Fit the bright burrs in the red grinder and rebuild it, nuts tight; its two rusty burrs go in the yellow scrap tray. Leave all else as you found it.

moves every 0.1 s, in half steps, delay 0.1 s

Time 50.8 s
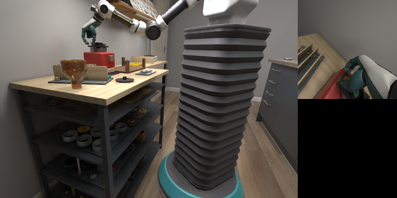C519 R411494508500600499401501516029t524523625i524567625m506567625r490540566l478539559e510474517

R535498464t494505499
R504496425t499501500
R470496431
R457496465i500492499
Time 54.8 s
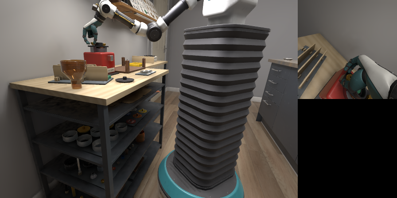C519 R413494503500600500401500517026t515527624i524567625m506568625r490540566l478539559e511476513

R526496533i500501500
Rt499500500
hold
hold
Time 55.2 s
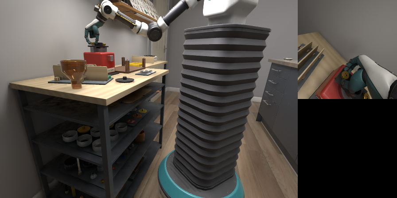C519 R415494509500600500401500517026t515526624i524567625m506567625r490540566l478539559e512476519

R502496494
R503494497t500504500i500495500m500495500
R503494499
R503494499t500504500i500495500m500495500
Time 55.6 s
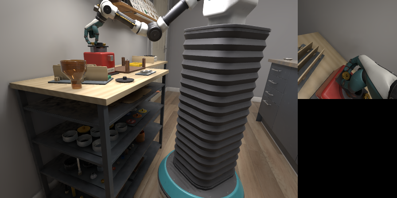C519 R414494508500600500401500517025t515527624i524567625m506566625r490540566l478539559e512476518

Rt500505499m500497499
R503496497t502519494i498493497m500492496r500500498l501500498
Rt503531488i498487495m499486493r500500497
R503490497t503533486i498486494m499485492l501500497
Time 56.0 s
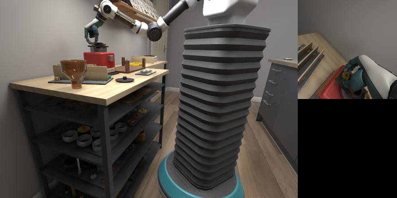C519 R414494508500600500401500517019t515529624i524562625m506563625r490540566l479539559e512476518

R503480499t503533486i498485495m499484493r500500497
R503478499i497485494r500500497l501500498
Rt503525491i497488496m500487495l501500498
R503494499t502522492i498489496m500488495r500500497l500500498
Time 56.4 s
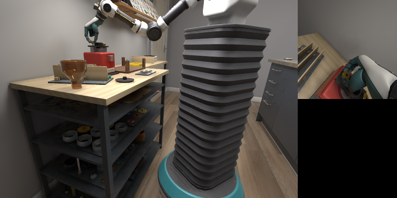C519 R414492508500600500401500517016t515531624i524562625m505563625r490540562l479539556e511475518

Rt502521492m500489495l500500498
Rt502521493i498490497r500500497l500500498
R504494500t502520494i498491497m500490496l500501498
R509482499m500489496r500501498
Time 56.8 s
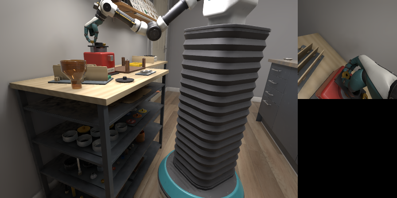C519 R414492508500600500401500517017t515531624i524562625m505563625r490540559l479539553e511475518

R518474498500502500500t502520493i498490497l500501499
R543486493500504500500l500501499
R570512490500506500500m500490495r499501499
R590538486500506500500
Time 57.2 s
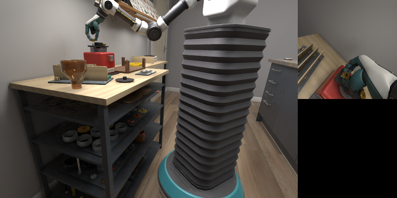C519 R417489508500600500402500518017t515531624i523562625m506563626r491541557l479541552e513476520

R599550485500508500500t502523492i499488496m500488494r499501499l500501499
R602556484501508498500t502527490i498486495m500486494r500502499
R600558484501508498500t503531487i498484494m500484493
R598560483500508500500
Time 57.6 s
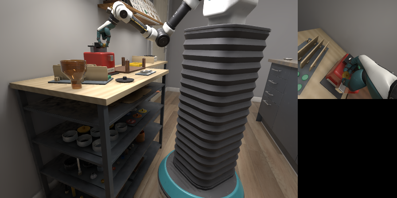C519 R436499505500600500403500523017t515531624i524562625m506563625r490542556l478542551e527485529

R601560482500508500500t503530487i497485494
R602560482501508498500t503529488i497486495
R600558484501508498500t503527489i497487495m499485493
R597558485500508500500t503526490m499486494
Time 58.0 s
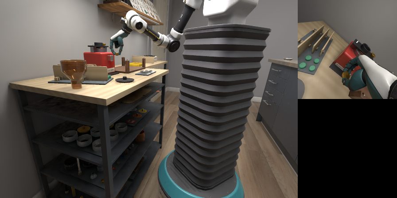C519 R456511502500600500404500528017t515531624i524562625m506563625r490543556l478542551e546493531

R598560483500508500500t503525491i497488496
R594564483501508498500t502521492i498490496m500488495
R589570484501508498500t501516495i498492497m500491496
R576574485500506500500
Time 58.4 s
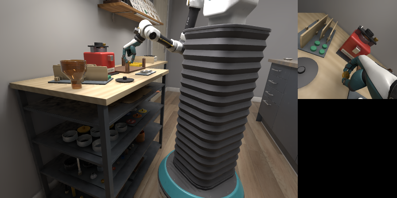C519 R476524500500600500406500534017t515531624i524562625m506563625r490543556l478542551e568499525

R560576488500504500500t502517494
R534562494t502520494m500490496
R514544497t502522492i498490497m500489495
R501528498t503525491i498489496m499487495
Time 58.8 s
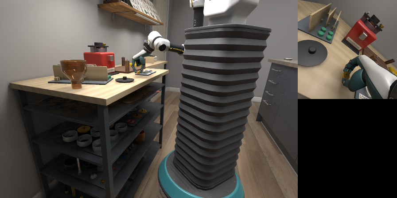C519 R488538498500600501407500537017t515530624i524562625m506563625r490543556l478542551e585500519

R499520497
R499510497i498488496
Rm500487494
Rt502523492i498489497m501488495
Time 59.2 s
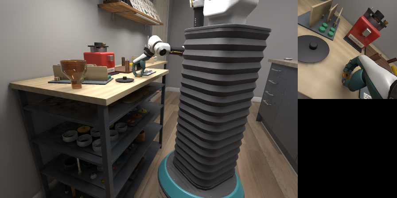C519 R488543498500600501407500537017t515530624i524562625m505563625r490543556l478542551e586500518

Rt503526490i498488496m501487494
Rt502523492i498490497m500489495
Rt501512497i499495499m499494498
Rt499500500i500500499m499500500
Rt500498500i500502500m500502500
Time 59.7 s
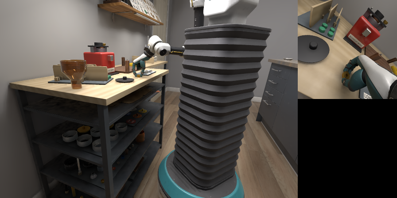C519 R488543498500600500407500537017t515530624i523562625m506563625r490543556l478542551e586500518

Rt500496500i500504500m500504500
R499498497i500504500m500504500
hold
Ri500502500r500498504l500499503
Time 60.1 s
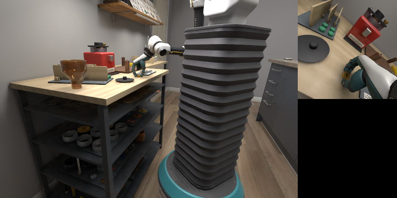C519 R488543498500600500407500537025t515526624i524565625m505566625r490543556l478542551e586500518

Rr500499503
Rm501501500r500498507l501498506
Ri500501500r500500504l500499503
R499486497500502500500r500500504
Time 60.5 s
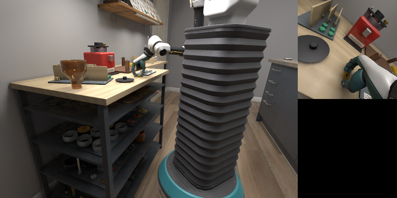C519 R488543498500600500407500537027t515525624i524567625m506568625r490542560l478540554e586500518

R498464499r500500502l501499503
R487438506500506500500r500500502
R470416517500514500500
R450408526500522500500r500500502l500500502
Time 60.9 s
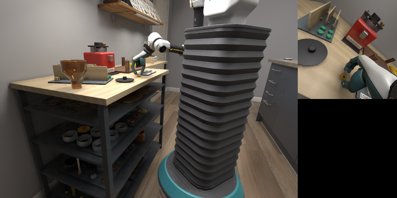C519 R487537499500600500408500539028t515525624i524568625m506569625r490541564l479539558e584500519

R434408533500530500500r500499501
R425418541501534498500r500499501
R419424545501538498500
R414430547503540499500
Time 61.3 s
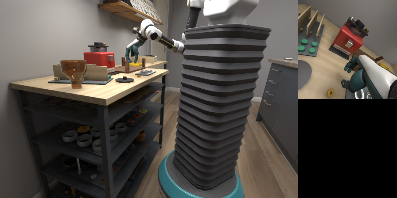C519 R476520505500600500417500555028t515525624i524568625m506569625r490541566l479539560e564499526

R414434547502540501500
R414434547500540500500
R416434548500540500500
R416434548502540501500
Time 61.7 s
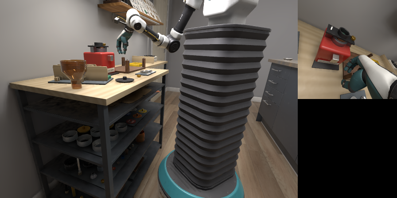C519 R458507515500600500435500576028t515525624i524568625m506569625r490540566l479539560e540492529

R416434550502540501500
R416438548502540501500
R416440548502540501500
R421452546502538501500
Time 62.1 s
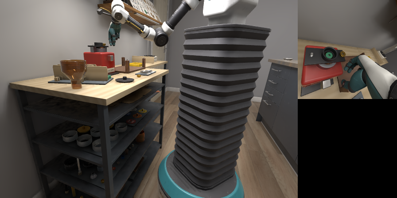C519 R441494525501600500459500591028t515525624i524568625m506569625r490540566l479539560e520482523

R427472541501534503500
R446500531501526503500
R472522517501514503500
R492532505502506501500
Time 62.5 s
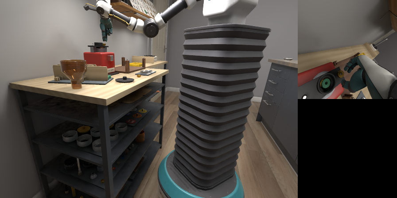C519 R426489533501600499481501598028t515525624i524568625m506569625r490540566l479539560e506469514

R503530499
R503520497
hold
R503500499
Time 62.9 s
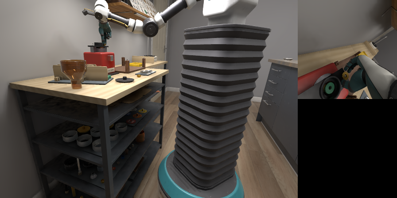C519 R425495534501600500484500599028t515525624i524568625m506569625r490540566l479539560e506470512

hold
hold
Rt500505500i500496500m500495500
R505496498
Rt500502500m500495500
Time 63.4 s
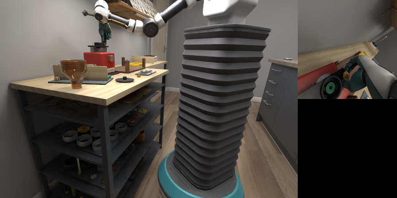C519 R424495534501600500484500599025t515526624i524566625m506566626r490540566l479539560e506470512

R504496500t500499500i500496500m500496500
Rt501507499i500498500m500497499
R504496500500494500500t502522493i499492497m499491495r500500498l500500498
R503496499500470500500t504535486i498487495m499485493r500500497l501500497
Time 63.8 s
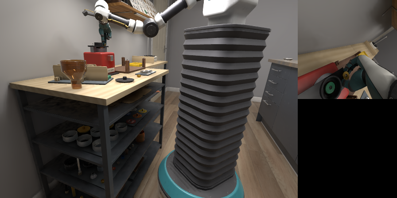C519 R425495534501600500484500599021t515527625i524563625m506563626r490540566l479539560e506470512

R503494499499442502500t504537483i497484494m499483492
R504494501499424502500i497483494r500500497l501501497
R503494503497420501500r500500497
R501494503500420500500l500500498
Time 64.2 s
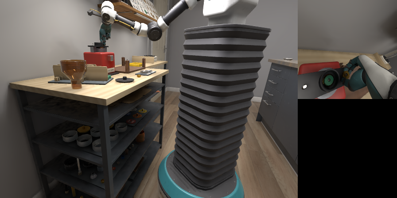C519 R425495534500600500447500585016t517531624i523563625m506562625r490540562l479539556e512475522

R500494500500426500500t501534485r500500497l500500498
R501494498500448500500t499533486i498484495m500487494l500500498
Rt499531487i498485495m500488494r500501497l500501498
Rt498528488i498486495m500489495l500501498
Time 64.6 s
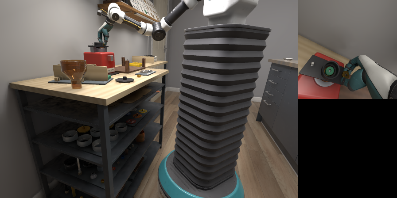C519 R425495534501600500417501555016t518531624i524563625m506561625r490540559l479540554e520473538

Rt497526490i498488496r500501498l500501498
Rt497524491i498489496m499490496
R502494501t499512496i499494498m500495498
Rt502500500i499500500m500499500r500500501l500500501
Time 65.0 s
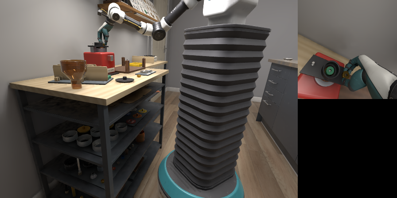C519 R425495534501600500417501555017t515530624i524563625m506562625r491541557l478541552e520473539

R502494501t502498500i500502500m501502500
Rt502497500i500504500m500504500
hold
hold
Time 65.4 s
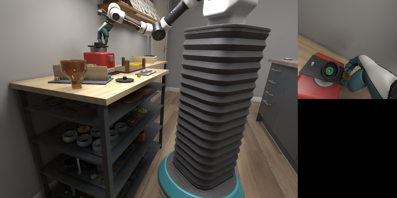C519 R425495534501600500417501555024t517527624i524566625m506565625r491541558l478541553e520472539

Rt500499500i500500501
Rt499499500i500499500r500500502l500500502
R489496494i499500500m500501500r500500504
R469496486t498500500r500499503l501498503
R475496499i500501500l501498503
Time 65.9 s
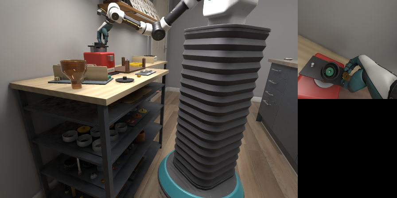C519 R423495534501600500417501555028t516524624i524567625m506567625r491541561l478541554e519473538

R510498536t499503500r499500502
R545498546t499504500r500500502l500500502
R562496523t494508499r500500502
R538496478t494511498r500500502l500500501
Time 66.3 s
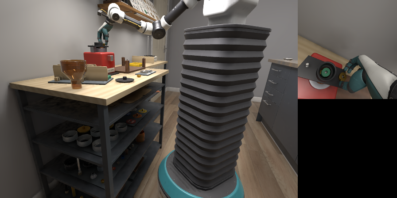C519 R425495538501600500417501555030t517522625i524567625m506567625r490540563l479539557e520470542

R495498438t499503499r500500502l500500502
R457496437t500499500
R442498466i500494499
R466498517
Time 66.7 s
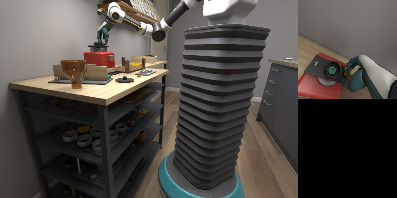C519 R424495531501600500417501556027t514528624i524569626m506570626r490540565l479539559e519474536

R511498562i500499500
R548496560499500502500r500500501
R563494525
R538494478t493508499
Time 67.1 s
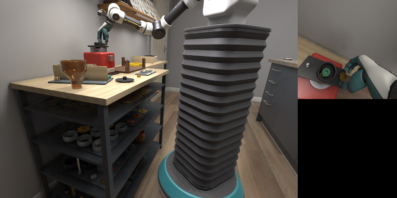C519 R425495538500600500417500555030t517522625i524567625m506567625r490540566l479539559e521470543

R494498436t499502500
R456498435
R440498465
R466498517t501500500
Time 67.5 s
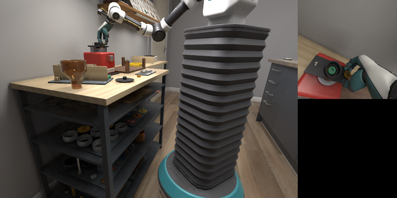C519 R424495531500600499417501556028t514526625i524568626m506570626r490540566l479539559e520474536

R511496564
R548496560
R564494524t494504499
R539494476t492509498
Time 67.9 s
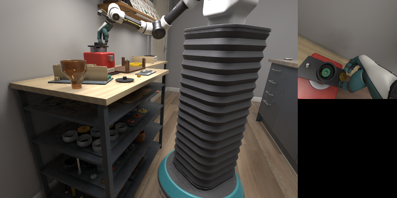C519 R425495538500600500417500555030t518522625i524567625m506567625r490540566l479539559e521470543

R494496436t498503499
R456496435t500501500
R440498465t501499500
R466498517
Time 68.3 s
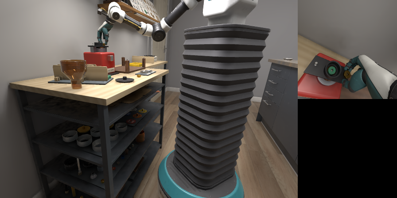C519 R424494531500600499417501556027t514527624i524568626m506570626r490540566l479539559e520474536

R511496562
R548496560
R563496525
R539496476t493509499
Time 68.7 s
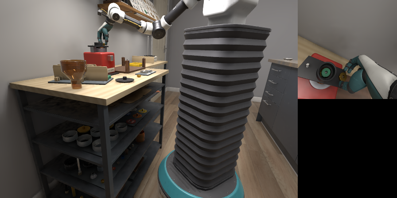C519 R425495538500600500417500555030t517522625i524567625m506567625r490540566l479539559e521470543

R493496433t498503500
R456496435t500501500
R442498468
R466498517
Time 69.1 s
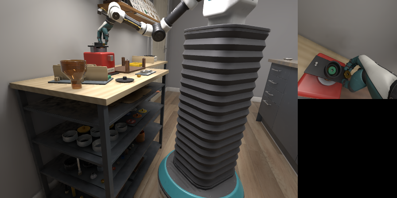C519 R424494531500600499417501556027t514527624i524568626m506570626r490540566l479539559e520474536

R511496564
R548496560
R563494525
R537494475t493509499
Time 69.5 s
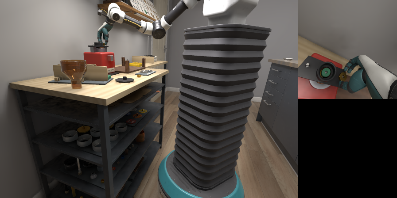C519 R426495538500600500417500555030t517523625i524567625m506567625r490540566l479539559e521470543

R492496435t498502500
R456498435t500501500
R442498466t501499500
R466498505
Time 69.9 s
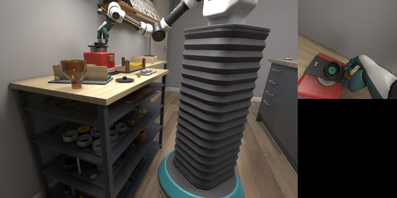C519 R424494531500600499417501556027t514527624i524568626m506570626r490540566l479539559e519474536

R511496528
R535496526
R529494515
hold
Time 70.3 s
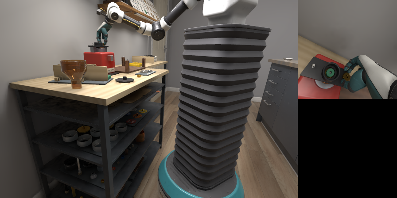C519 R424494534500600500417500555027t516525624i524567625m506567625r490540566l479539559e519472538

hold
hold
hold
hold
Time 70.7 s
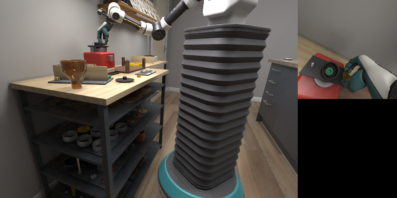C519 R424494534500600500417501555027t515526624i524567625m506567625r490540566l479539559e520472539

R503498499
hold
hold
R501496498
hold
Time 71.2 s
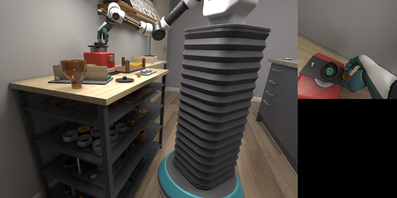C519 R424495534500600500417501555027t515526624i524567625m506567625r490540566l479539559e520472539

hold
R482496491t500501500
R468496488
R488496515
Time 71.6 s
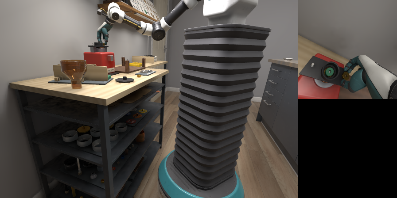C519 R423495534500600500417501555028t515524625i524567625m506567625r490540566l479539559e519473537

R527496548t500505499
R555496537
R557496502t492510499
R518496456
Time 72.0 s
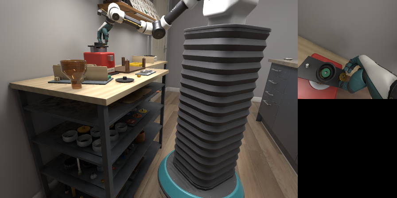C519 R425494538500600500417500555030t517522625i524567625m506567625r490540566l479539559e522469545

R474496433t499501500
R448498449t500498500
R450498490t501498500i500494499
R489498543i500499500
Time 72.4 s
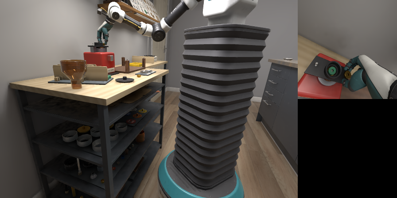C519 R424494531500600499417501555026t514528624i524568626m506570626r490540566l479539559e518474534

R531496567
R558494545t499500500
R558496504t490505499
R517498453t495505499
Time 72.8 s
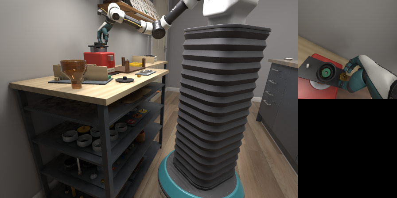C519 R425494538500600500417500555030t519522625i524567626m506567625r490540566l479539559e522469545

R472498430t499502500
R447496448t501500500
R450496492t501500500i500493499
R489496543i500498499
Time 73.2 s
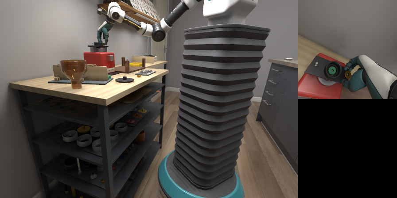C519 R424494531500600499417501556028t514527624i524568626m506570626r490540566l479539559e518474534

R531498567i500500499
R559496543i500501500
R558496504t490505499
R515496454t495505499
